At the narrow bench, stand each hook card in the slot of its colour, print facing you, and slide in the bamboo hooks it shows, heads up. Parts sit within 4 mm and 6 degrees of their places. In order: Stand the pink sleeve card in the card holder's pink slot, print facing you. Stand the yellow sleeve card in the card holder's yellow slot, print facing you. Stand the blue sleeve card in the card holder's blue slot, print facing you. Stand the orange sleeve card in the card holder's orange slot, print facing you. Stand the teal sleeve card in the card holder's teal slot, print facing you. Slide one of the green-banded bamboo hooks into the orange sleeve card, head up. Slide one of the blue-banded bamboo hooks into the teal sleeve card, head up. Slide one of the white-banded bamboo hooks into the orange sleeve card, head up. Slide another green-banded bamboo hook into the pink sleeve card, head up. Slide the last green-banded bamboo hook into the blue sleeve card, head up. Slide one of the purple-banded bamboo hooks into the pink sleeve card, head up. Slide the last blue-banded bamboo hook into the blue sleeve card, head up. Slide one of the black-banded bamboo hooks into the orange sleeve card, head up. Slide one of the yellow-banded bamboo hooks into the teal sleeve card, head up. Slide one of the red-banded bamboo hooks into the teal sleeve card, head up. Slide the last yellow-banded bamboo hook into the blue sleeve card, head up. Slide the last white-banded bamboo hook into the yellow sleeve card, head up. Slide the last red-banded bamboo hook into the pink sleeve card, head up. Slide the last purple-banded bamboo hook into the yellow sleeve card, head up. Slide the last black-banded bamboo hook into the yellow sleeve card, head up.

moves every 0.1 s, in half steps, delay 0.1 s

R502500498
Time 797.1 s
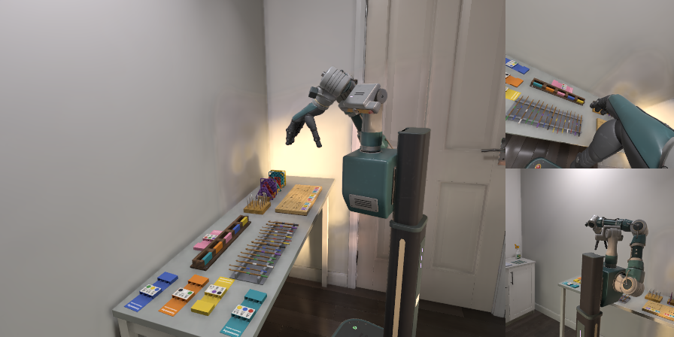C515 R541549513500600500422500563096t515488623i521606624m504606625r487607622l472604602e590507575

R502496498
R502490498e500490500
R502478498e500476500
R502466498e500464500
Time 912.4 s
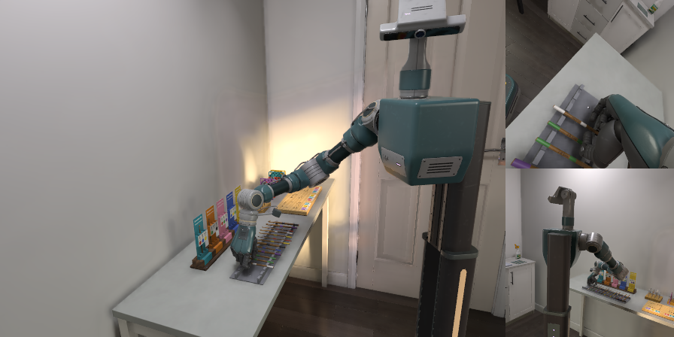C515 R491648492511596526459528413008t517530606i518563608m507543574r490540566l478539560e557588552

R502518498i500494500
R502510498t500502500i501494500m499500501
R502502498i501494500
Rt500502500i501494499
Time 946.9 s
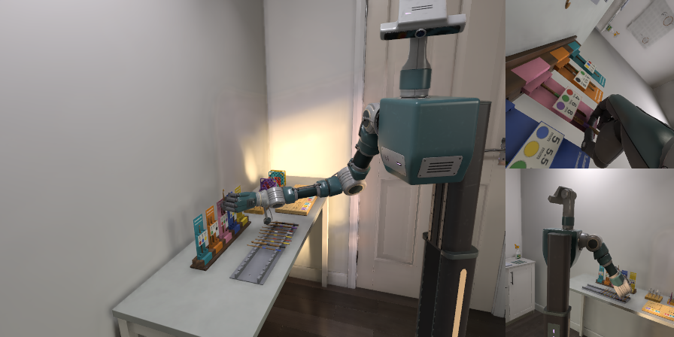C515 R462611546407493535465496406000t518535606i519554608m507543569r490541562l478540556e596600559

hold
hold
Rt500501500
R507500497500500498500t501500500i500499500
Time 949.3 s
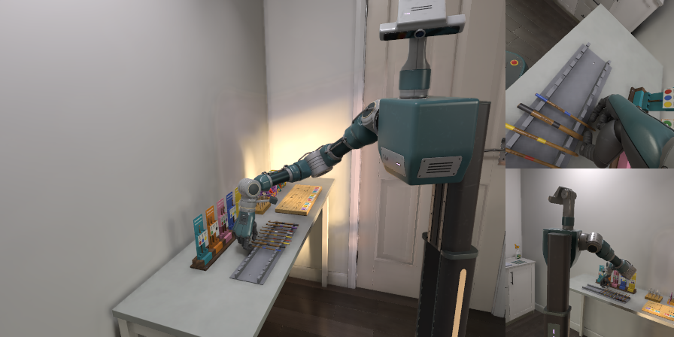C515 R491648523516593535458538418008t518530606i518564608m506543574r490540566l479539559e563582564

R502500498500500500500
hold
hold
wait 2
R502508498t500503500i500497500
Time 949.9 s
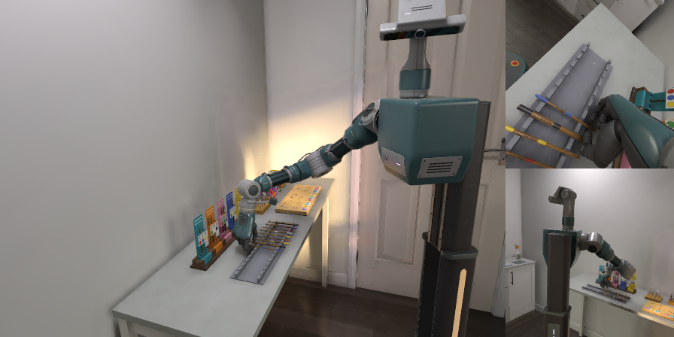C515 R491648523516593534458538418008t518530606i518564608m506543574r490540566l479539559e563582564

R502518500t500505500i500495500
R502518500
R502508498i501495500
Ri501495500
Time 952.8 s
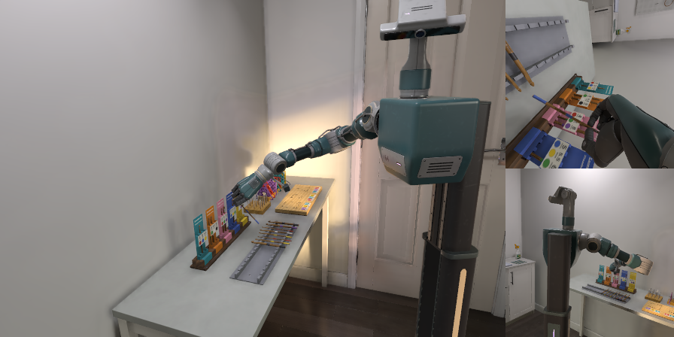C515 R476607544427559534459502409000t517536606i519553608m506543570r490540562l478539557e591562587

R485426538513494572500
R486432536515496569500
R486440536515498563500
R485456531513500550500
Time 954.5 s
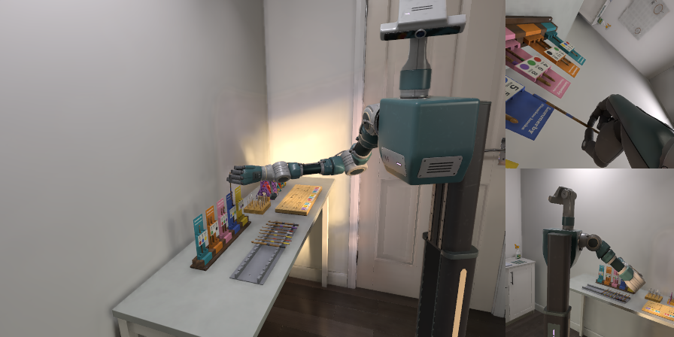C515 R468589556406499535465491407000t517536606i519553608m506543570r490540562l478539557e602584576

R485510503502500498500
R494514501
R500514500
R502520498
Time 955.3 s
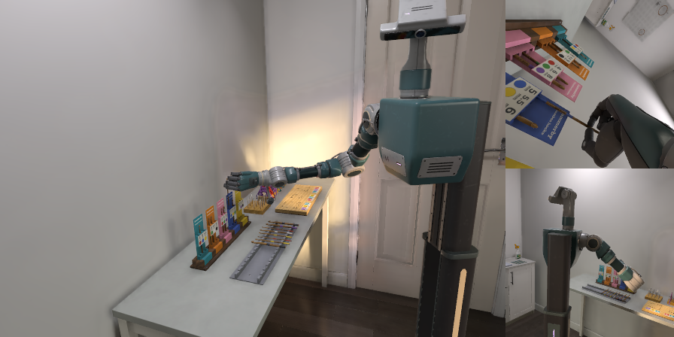C515 R465595556406499535465492407000t517536606i519553608m506543570r490540562l478539557e600586574

hold
hold
R502512498
R502526498
R502536498500500498500
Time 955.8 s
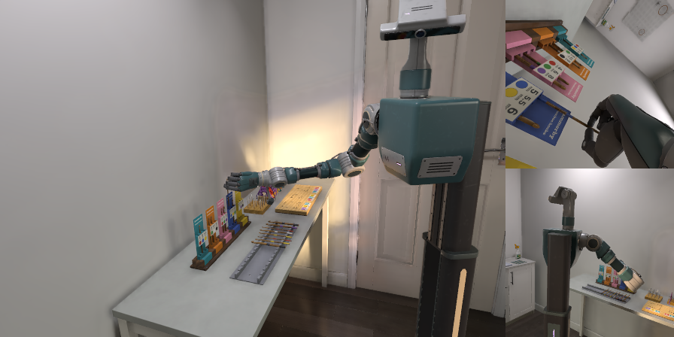C515 R466597557406499535465492407000t517536606i519553608m506543570r490540562l478539557e600587573

R500536498
R500530498
R502522498
R502508498
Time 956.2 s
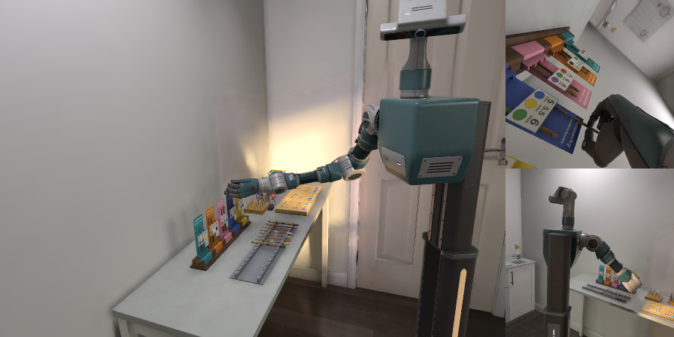C515 R465603557406500535465493407000t517536606i519553608m506543570r490540562l478539557e600590571

hold
hold
hold
R502498498t500501500i500499500
R507496495498500498500t501500500i500499500
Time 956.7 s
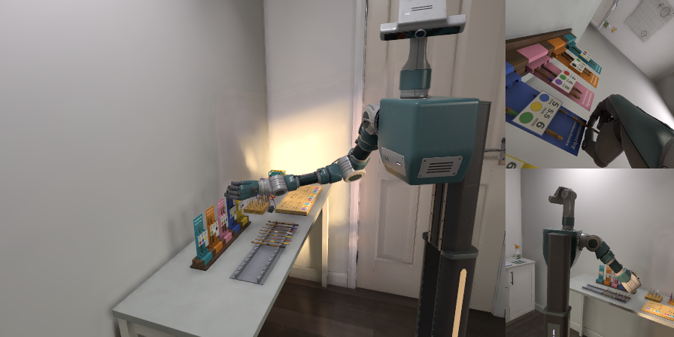C515 R465604557406500535465493407000t517536606i519553608m506543570r490540562l478539557e600590571

R521490486497500487500t500499500i500501500
R536484475495502474500t500498500i500502500
R547480463493504457500t500497500i500503500
R551482456488504442500t500496500i499505500
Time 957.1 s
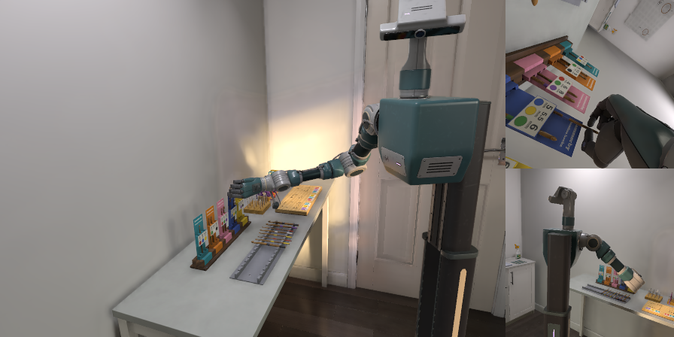C515 R471603553408516536463496407000t518534606i519555609m506543570r490540562l478539557e603582578

R552490452488506436500t500492500i499511499m500500502r500500502l500500502
R549502454488508434500t500494501i499510499e453378555
R549518454486510433500t500498500m500500502r500500502e450414530
R546526457486510433500m500500502r500500502l501500501e452452512
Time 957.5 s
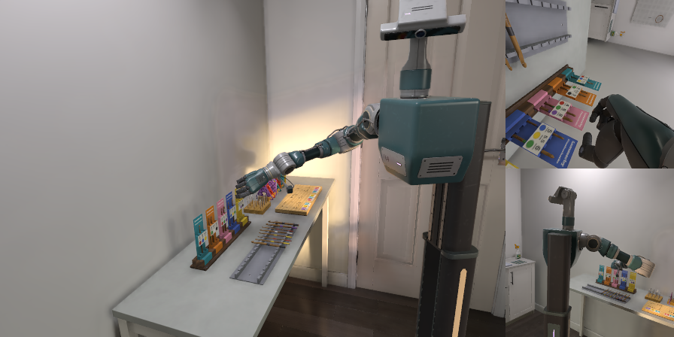C515 R481605543427557537459506409012t518528607i518565608m506543572r490540564l478539559e595560589

R549540456484510433500m500500502e454496494
R548552451484510433500
R548570449482510434500
R546582449481512436500
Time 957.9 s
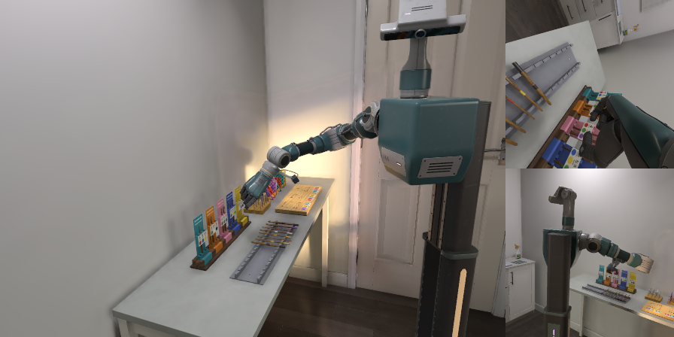C515 R494618533468589532458516411011t518529606i518566608m506543574r490540566l479539559e586563586

R545598453482512441500
R540606458483512447500
R534602469485510458500
R526590477489508469500
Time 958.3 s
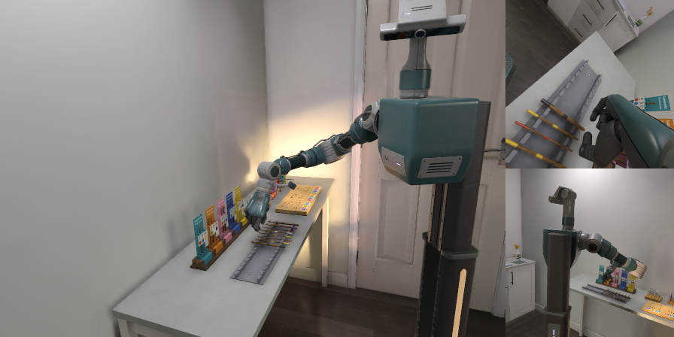C515 R502639525502597522458521412011t518529606i518566608m506543574r490540566l479539559e579575578

R515568487494504482500
R510546492498502491500
R505522497
hold
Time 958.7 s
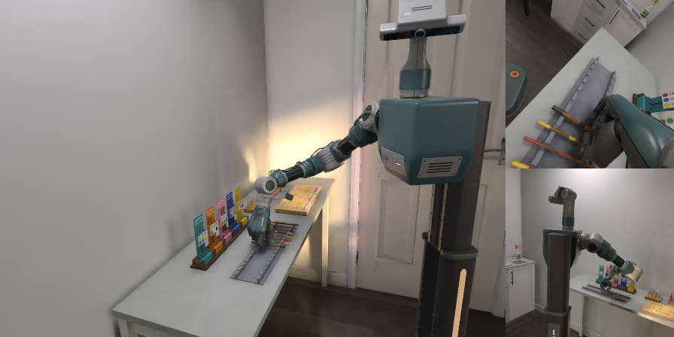C515 R504647524509597521458522412011t518529606i518566608m506543574r490540566l479539559e578580574

hold
R500498498500500500500
hold
hold
R502508498t500505500i500495500
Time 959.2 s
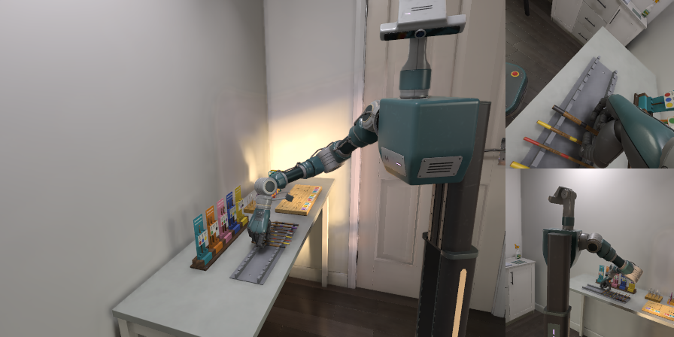C515 R504647524509597521458522412011t518529606i518566608m506543574r490540566l479539559e578580574

R502516498
R502516498i500495500
Ri501495500
R500502498i501495500
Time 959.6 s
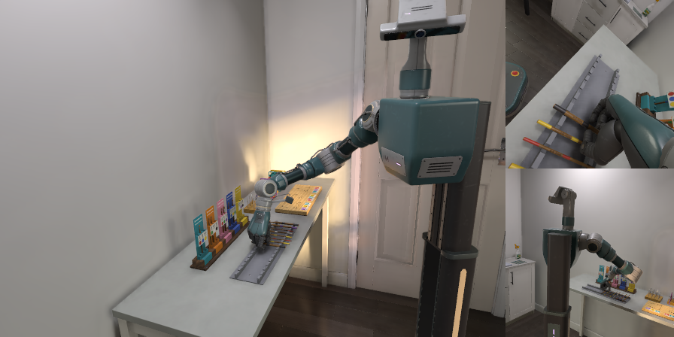C515 R504650524509597521458522412004t518533606i518561608m506543574r490540566l479539559e578581573

R502500498t500501500i501495500
Rt500502500i500495500
Rt500503500i500495500
Rt500499499i500499499
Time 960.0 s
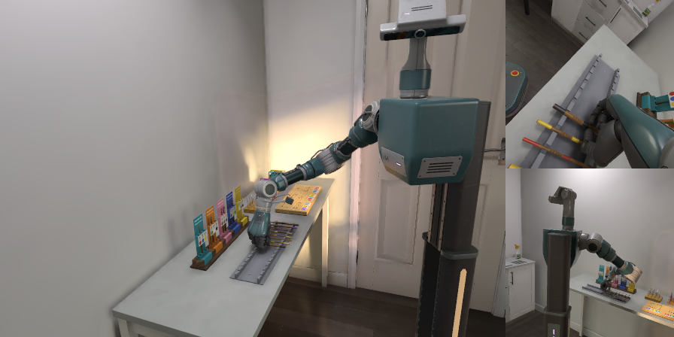C515 R504650524509597521458522412000t518535607i519556608m506543574r490540566l479539559e578581573

Rt500499499m500500499r500500499
Rt500500499l500500499
Ri500499500m500500498r500500498
Rl500500498
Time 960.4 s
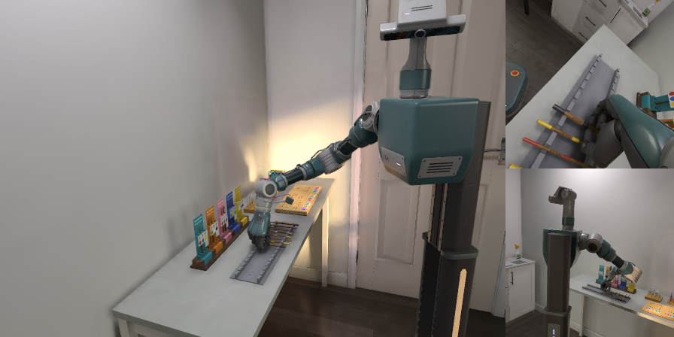C515 R504650524509597521458522412000t518534606i519555608m506543573r490540565l479539558e578581573

Rt500502499i500498499m500500498
R502494498m500500498r500501498
R502486498i500497499l500501499
R500476498m500500498l500501499
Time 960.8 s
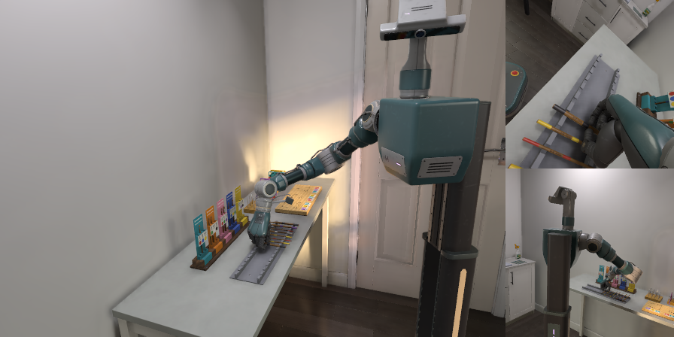C515 R504649524509597521458522412000t518535606i519555608m506543570r490541563l479539557e578580573

R500468498r500500499
R500462498
R496456499503498507500l501500499
R482450500504496519500
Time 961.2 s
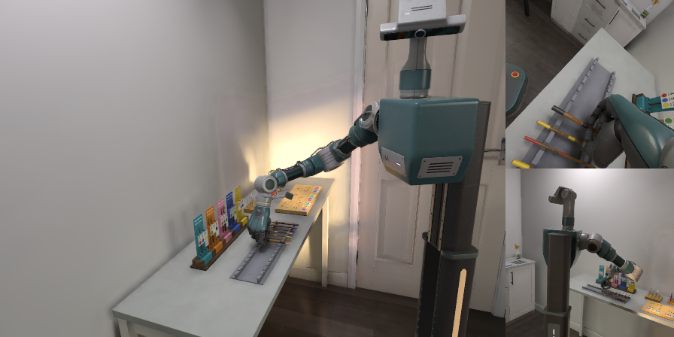C515 R504643524509597521458522412000t518535606i519554608m506543569r490541562l478540556e578578575

R467446503508494539500
R454442504512492556500
R451440501516490567500
R447440500515488571500
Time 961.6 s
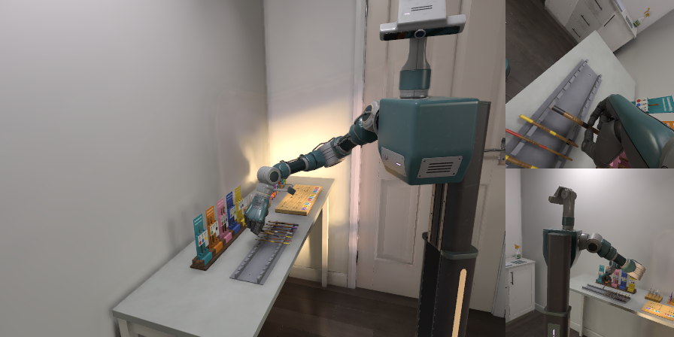C515 R495633525479594526457515411000t518535606i519554608m506543569r490541562l479540555e582574579

R445440498515488571500
R446440496517490571500
R446438494517492571500
R444438494516494573500
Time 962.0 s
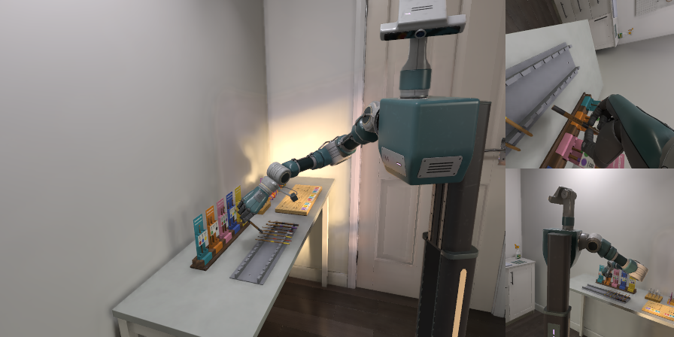C515 R482620526436570532458504409000t518535606i519554608m506543569r490541562l479540555e588577579

R442438493518494574500
R442440493519496572500
R442442495520496568500
R443448498519498562500
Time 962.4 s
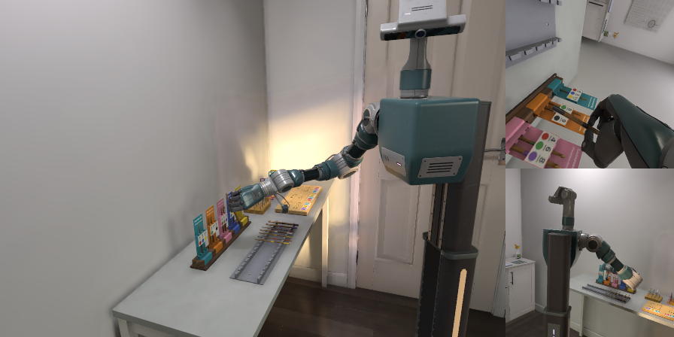C515 R467604525409522535462493408000t518535606i519554608m506543569r490541562l479540555e594593567

R449460497515498551500
R459474499509498533500
R473486500506498518500
R489492502502500509500
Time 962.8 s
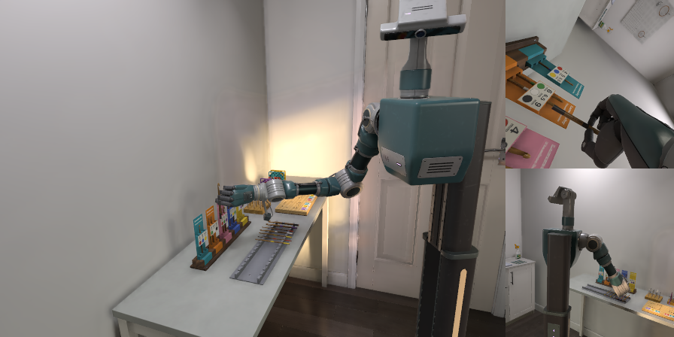C515 R459597525406496535466491407000t518535606i519554608m506543569r490541562l479540555e591602554

hold
R502500498
hold
hold
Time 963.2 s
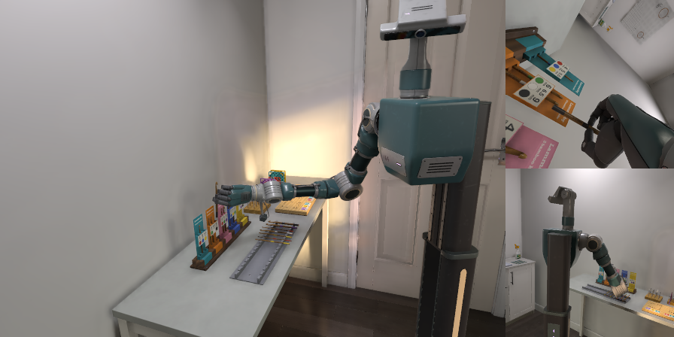C515 R458597525407494535465490407000t518535606i519554608m506543569r490541562l479540555e591603553

hold
R493502503
R484506507502500498500
R480508508
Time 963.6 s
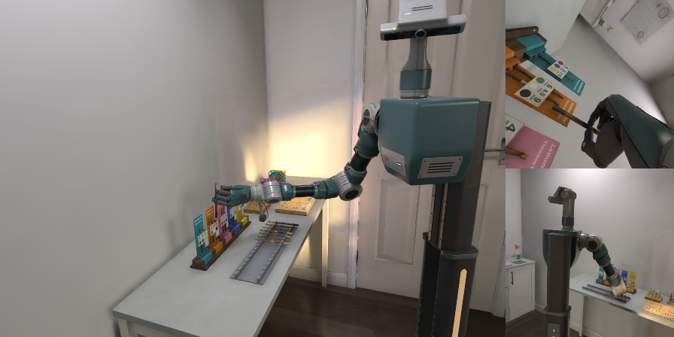C515 R456598526407495535465491407000t518535606i519554608m506543569r490541562l479540555e589603553

R482510506502500498500
R492512500500500498500
R498516498
R503518497
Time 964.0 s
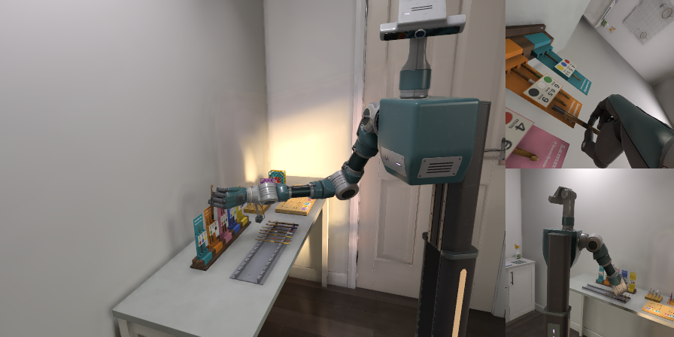C515 R454600527406495535465492407000t518535606i519554608m506543569r490541562l479540555e587602553

R504522499
R502514498
R502506498
hold
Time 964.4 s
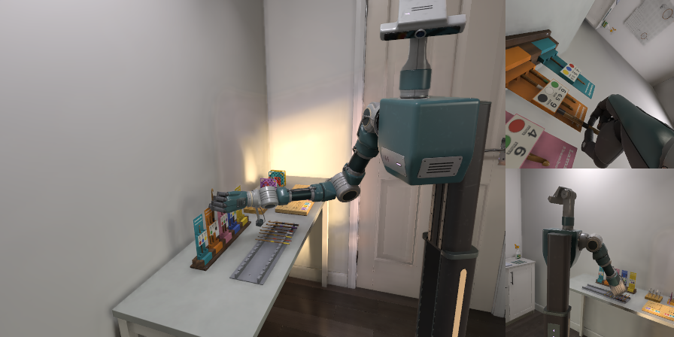C515 R454604527407495535465492407000t518535606i519554608m506543569r490541562l479540555e588604551

hold
R505502497
R505506497
R507510497
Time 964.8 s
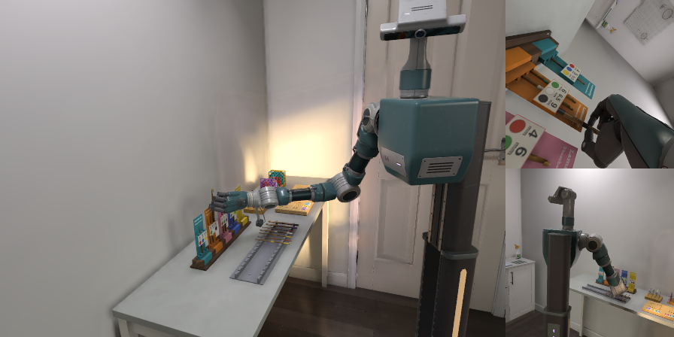C515 R454605527406495535465492407000t518535606i519554608m506543569r490541562l479540555e588604550

R504512499498500500500
R502522498
R500528500498500498500
R500528498499500496500
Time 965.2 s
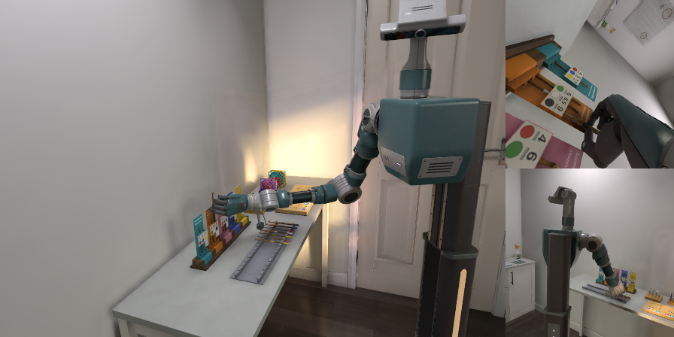C515 R454610527406497535465491407000t518535606i519554608m506543569r490541562l479540555e589605548

R500518498
R500508498
hold
hold
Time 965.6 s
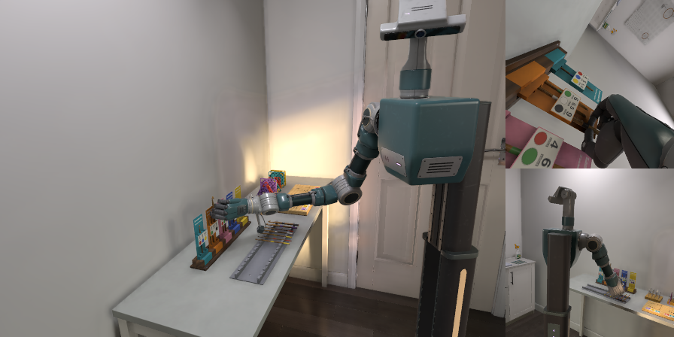C515 R454612527406498535465491407000t518535606i519554608m506543569r490541562l479540555e588605548

hold
Rt500501500i500499499
R509500496498500498500t499500500i500499500
R529504490496502489500t500499500i500501500
R553510483493502474500t500498500i500502500
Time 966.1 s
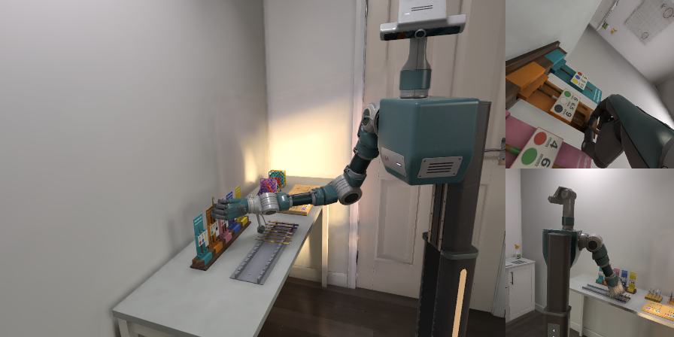C515 R456612526407501536464491407000t517534606i519555608m506543569r490541562l479540555e590605549

R569516483489502457500t501497500i500503499
R575526486485504439500t500494501i499508500m500500502r500500502l500500501e506422610
R575534494485506431500t500496500l500500502
R573536496483506429500t500499500i499505500m500499503l500499503
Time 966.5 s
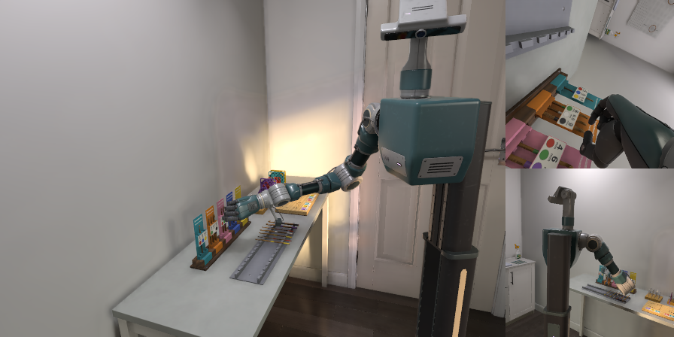C515 R472620524417543536460499409009t517529606i518563608m506543571r490541563l479540557e592592568

R569536503483506429500m500500502r500500502
R568538507484508427500i500501500m500500502
R567542511485508427500m500501502r500500502l500500501
R569544513485508427500
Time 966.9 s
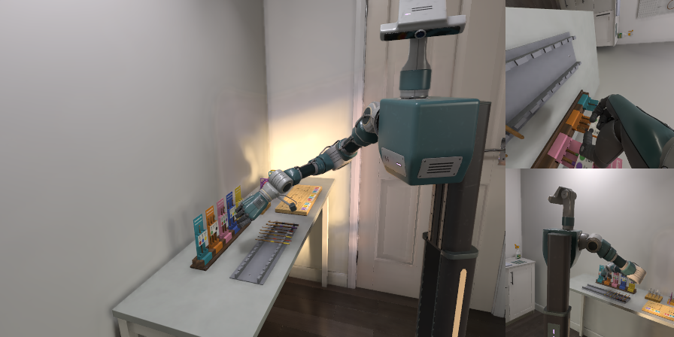C515 R485628525445577533457508410009t518530606i518564608m506543573r490541565l479539559e585575579

R568548515485508427500
R566552519485510429500
R562556518486510435500
R555556518486510444500
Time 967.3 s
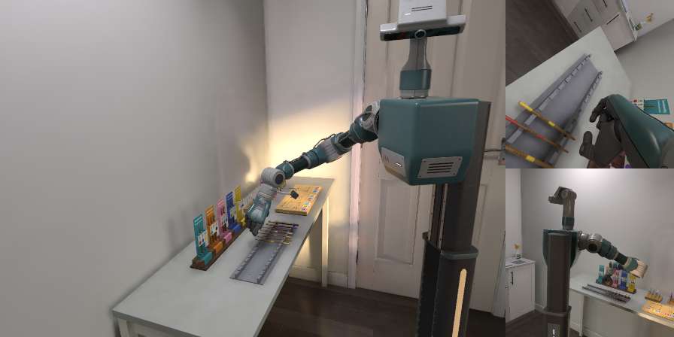C515 R500640529490596527459521411009t518530606i518564608m506544574r490541566l479539559e580571580

R540548513490506461500
R525538508495504478500
R512522501
hold
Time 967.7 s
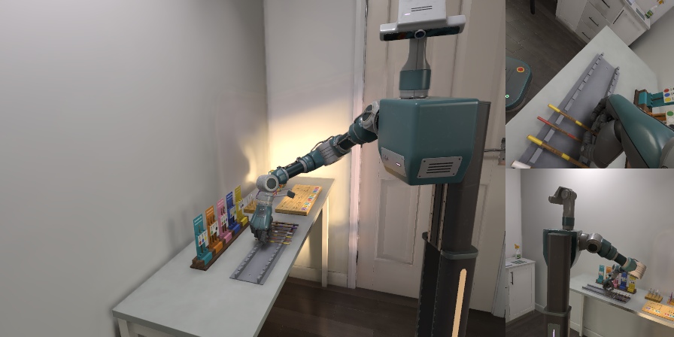C515 R506648531509597522461524411009t518530606i518564608m506544574r490541566l479539559e579574579

hold
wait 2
R502508498t500505500i500495500
R502518498
R504518499i501495500
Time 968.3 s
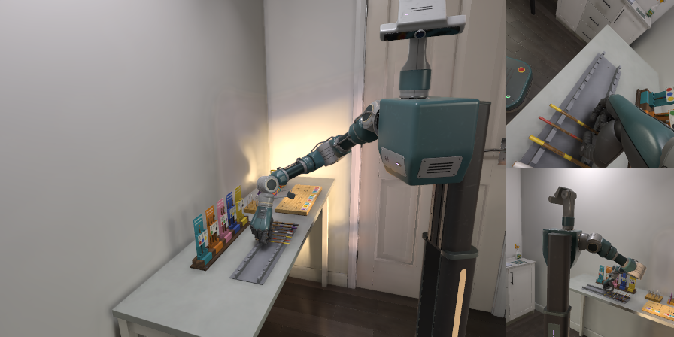C515 R506650531509597522461524411004t518533606i518560608m507544574r490541566l479539559e579574578

R503508497t500502500i501495500
Ri501495500
Rt500502500i500495500
Rt500502500i500495500
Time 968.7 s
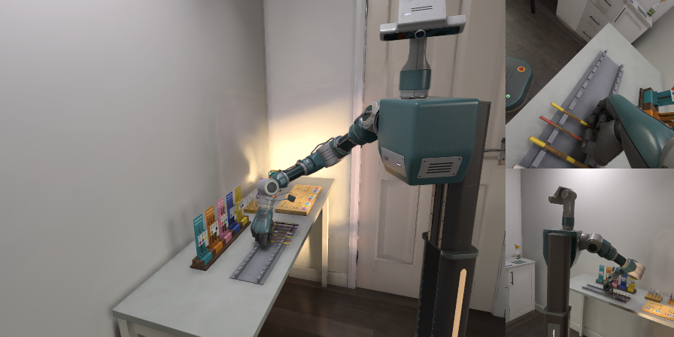C515 R507651531509597522461524411000t518536606i519555608m507544574r490541566l479539559e579575578

Rt500503500
Rt500499499i500499499
Rm500500499r500500499l500500499
Rm500500498r500500498
